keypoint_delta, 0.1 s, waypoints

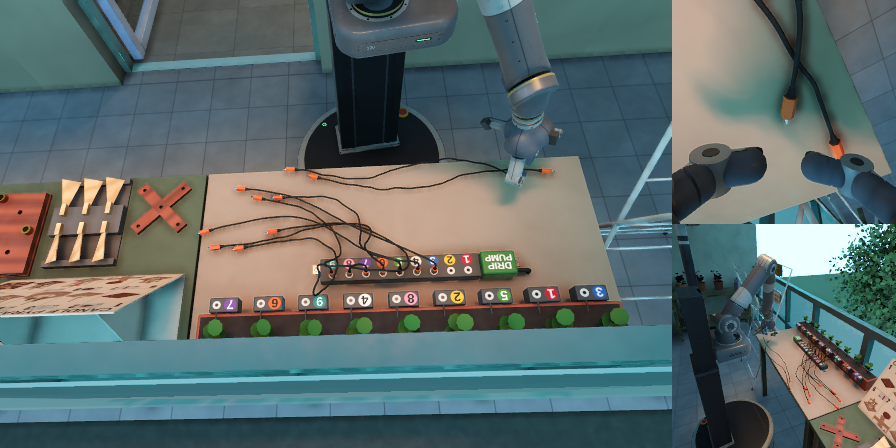R 400 942 564, 26 96 -12, 54 -4 84, 24, tips 0 -25 158, 30 125 157, 0 22 160, -30 123 159. Base. Camera 1009, -6 91 41, 100 7 0

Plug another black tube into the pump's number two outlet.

R503509506504498498501499489t500500499i500500500m500500500r500502498 B500500500
